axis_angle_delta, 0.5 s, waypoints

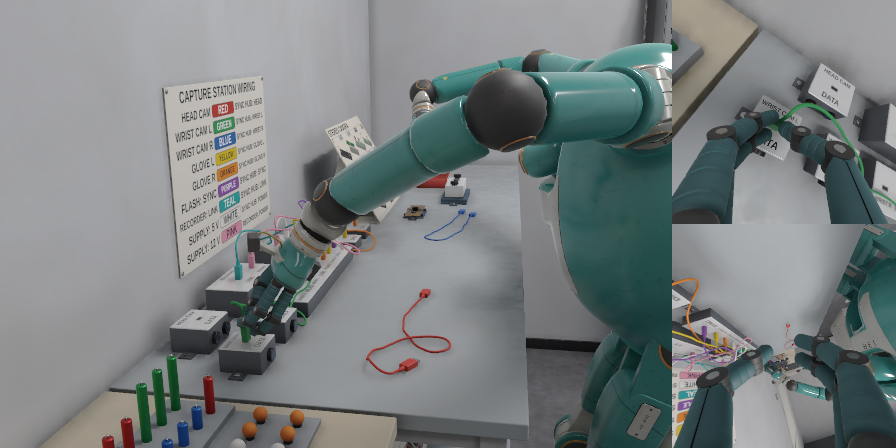R 415 -308 1006, -12 74 -67, -97 7 24, 23, tips 0 -21 145, 12 19 147, -12 19 147. L 598 394 880, 62 4 -78, 40 -88 27, 3, tips 0 3 142, 12 -14 147, -12 -21 147. Base. Camera 200 1360 1275, 25 -94 -24, -97 -25 -3

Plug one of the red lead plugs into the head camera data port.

right position: 0.0 0.0 -0.1; rotation: -0.34 0.51 0.79 0.5; gripper: 2.3; thumb: 0.0 0.1 -0.1; index: 0.0 0.0 0.0; middle: 0.0 0.0 0.0
left position: 0.0 0.2 0.2; rotation: -0.43 0.90 -0.05 7.2; gripper: 0.0; thumb: 0.0 -0.3 -0.1; index: 0.0 0.5 -0.1; middle: 0.0 0.1 0.0
base: 0.0 0.0 0.0
